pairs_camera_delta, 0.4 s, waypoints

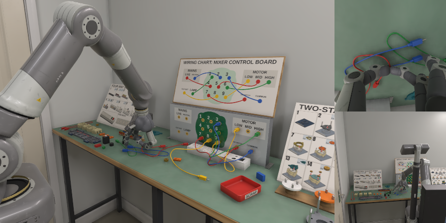R -113 167 1056, 1 90 43, -77 -27 58, 0, tips 0 -11 158, 30 94 176, 0 8 160, -30 94 176. Base. Camera 416, -1 -98 -22

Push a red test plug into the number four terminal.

position x=-28 y=+1 z=-13 rotation rx=-0.3 ry=-13.4 rz=-3.1 thumb thumb_x=+0 thumb_y=+8 thumb_z=-5 index index_x=+0 index_y=+0 index_z=+0 middle middle_x=+0 middle_y=-13 middle_z=-8 ring ring_x=+0 ring_y=+0 ring_z=+0 | base forward=+0 left=+0 turn_left=+0.0
